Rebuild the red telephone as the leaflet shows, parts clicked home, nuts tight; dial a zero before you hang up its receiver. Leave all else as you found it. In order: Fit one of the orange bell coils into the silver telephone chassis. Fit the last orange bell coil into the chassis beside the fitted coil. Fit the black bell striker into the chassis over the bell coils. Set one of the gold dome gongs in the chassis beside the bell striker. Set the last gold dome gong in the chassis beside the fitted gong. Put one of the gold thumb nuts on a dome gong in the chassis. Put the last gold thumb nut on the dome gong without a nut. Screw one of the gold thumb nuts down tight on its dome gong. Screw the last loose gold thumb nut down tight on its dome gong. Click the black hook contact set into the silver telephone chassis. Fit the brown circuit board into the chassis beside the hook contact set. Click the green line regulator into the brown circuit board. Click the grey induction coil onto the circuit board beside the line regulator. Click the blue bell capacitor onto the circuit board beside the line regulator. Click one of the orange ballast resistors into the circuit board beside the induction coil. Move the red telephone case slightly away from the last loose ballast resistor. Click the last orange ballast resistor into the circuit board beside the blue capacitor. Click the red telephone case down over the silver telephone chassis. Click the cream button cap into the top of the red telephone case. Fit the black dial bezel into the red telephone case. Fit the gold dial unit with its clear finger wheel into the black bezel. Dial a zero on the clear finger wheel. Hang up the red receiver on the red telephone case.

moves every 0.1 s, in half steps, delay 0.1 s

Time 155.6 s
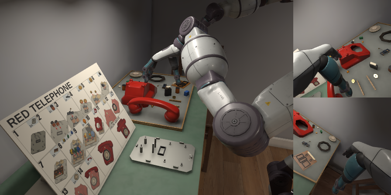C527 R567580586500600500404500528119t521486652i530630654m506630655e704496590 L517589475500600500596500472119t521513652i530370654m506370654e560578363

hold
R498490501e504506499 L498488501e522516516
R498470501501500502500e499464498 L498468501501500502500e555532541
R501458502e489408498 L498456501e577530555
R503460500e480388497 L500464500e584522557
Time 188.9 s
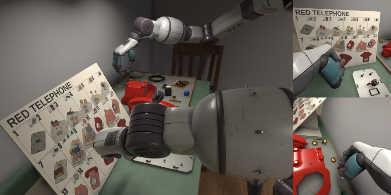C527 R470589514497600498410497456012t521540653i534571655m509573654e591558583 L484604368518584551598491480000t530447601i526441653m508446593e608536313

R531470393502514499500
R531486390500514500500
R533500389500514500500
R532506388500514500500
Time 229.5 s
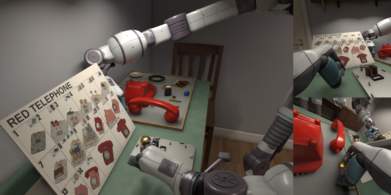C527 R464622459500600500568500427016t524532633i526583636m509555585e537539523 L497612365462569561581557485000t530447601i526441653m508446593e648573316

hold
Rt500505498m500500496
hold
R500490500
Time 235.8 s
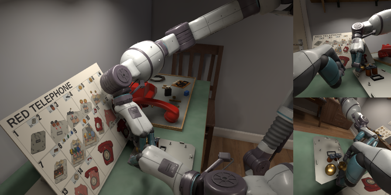C527 R494620393501600501554500416024t524528634i525589635m509555590e538548503 L497612365462569561581557485000t530447601i526441653m508446593e648573316

hold
R500484500t500504499i500497500
R501466502t500505499i501495500e492482513
R504442512t500505500e489472528
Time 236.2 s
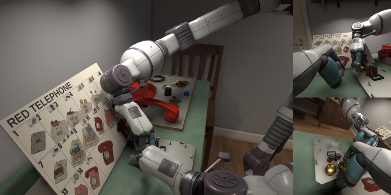C527 R495618393501600501554500416021t524529633i525587635m509554592e537546504 L497613365462569561581557485000t530447601i526441653m508446593e648573316

R509428528499502498500i501495500e491470549
R518426559e498474581
R528438589499502498500t500501500e508478608
R535458608499504498500i499500500e520486622
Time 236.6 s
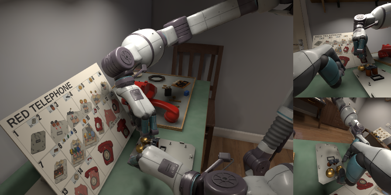C527 R497603402501600500553500415014t524533633i526581635m509554592e537540520 L497613365462569561581557485000t530447601i526441653m508446593e648573316

R537470614498504497500t500500499i500498499m500500499e530486625
R538484619498504497500t500499500i500500501m500500501e538488623
R538490619498504497500t500500499i500499500e544486621
R539492620498504497500t500503500i500498500m500500499e551480617
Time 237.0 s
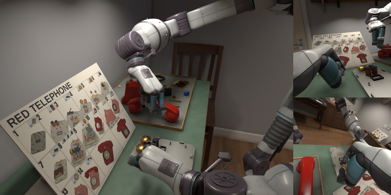C527 R505597426501600498551498414014t524533633i526581635m509554593e545537547 L497613366462569561581557485000t530447601i526441653m508446593e648573316

R539494620498504497500t500501500i500501500m500501500e556476613
R539500620498504497500t500501500i500501500e561474607
R540512619m500500501e563474600
R534526611499502498500e562474588
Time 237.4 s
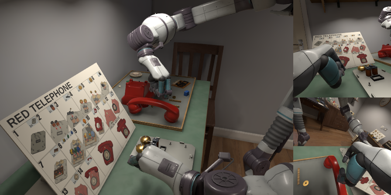C527 R514597452502600497548496412013t524535633i526581635m509555593e558531571 L497613366462569561581557485000t530447601i526441653m508446593e648573316

R529540598499504498500e558480572
R522552571e540492545
R512552541e521502519
R505542516
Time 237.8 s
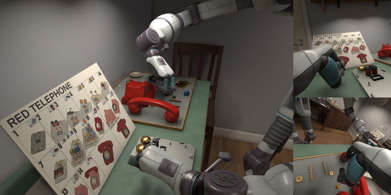C527 R520606470502600496546495412012t524535633i526581635m509554593e567529582 L497612366462569561581557485000t530447601i526441653m508446593e648573316

R500528507
R501520502
R500512500
hold
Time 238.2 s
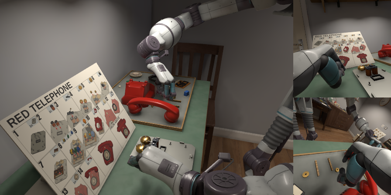C527 R520612472502600496546495412012t524535633i526581635m509554593e567531581 L497613365462569561581557485000t530447601i526441653m508446593e648573316

hold
R502500499
hold
hold
